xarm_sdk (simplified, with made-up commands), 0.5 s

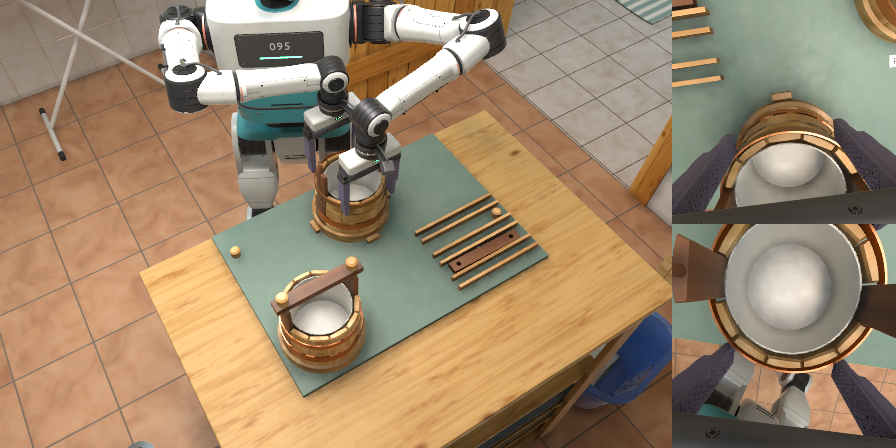R 301 115 148, 0 -1 -100, 48 -88 1, 113. L 437 190 151, 0 -1 -100, 48 -88 1, 113. Base. Camera 1321 109 1282, -58 0 -81, 4 100 -2
right.set_servo_cartesian([300.8, 115.5, 147.9, 179.6, 0.5, 28.9])
right.set_gripper_position(749)
left.set_servo_cartesian([436.6, 189.6, 150.9, 179.7, 0.2, 28.9])
left.set_gripper_position(749)
base.move(0.0, 0.0, 0.0)

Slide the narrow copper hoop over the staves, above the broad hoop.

right.set_servo_cartesian([314.1, 121.7, 144.3, 179.9, -2.0, 28.9])
right.set_gripper_position(743)
left.set_servo_cartesian([424.2, 181.3, 142.6, 179.8, 2.9, 28.5])
left.set_gripper_position(742)
